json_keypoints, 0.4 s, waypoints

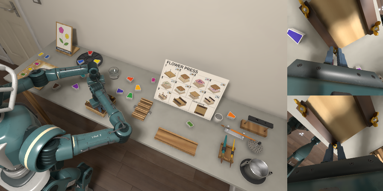R 439 -173 73, 0 0 -100, 88 -47 0, 13. L 565 -60 72, 0 0 -100, -66 75 0, 13. Base. Camera -47 -658 1046, 58 24 -78, 43 -90 4
{"right": {"points": [439.8, -172.7, 193.0, 424.8, -164.8, 73.0, 454.1, -180.3, 72.9]}, "left": {"points": [565.0, -59.6, 192.4, 554.1, -47.6, 72.3, 576.1, -72.4, 72.4]}, "base": [0.0, 0.0, 0.000]}

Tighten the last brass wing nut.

{"right": {"points": [441.0, -174.2, 193.0, 418.6, -162.2, 73.0, 462.8, -186.0, 72.9]}, "left": {"points": [564.9, -59.5, 192.4, 548.4, -41.0, 72.3, 581.7, -78.6, 72.5]}}
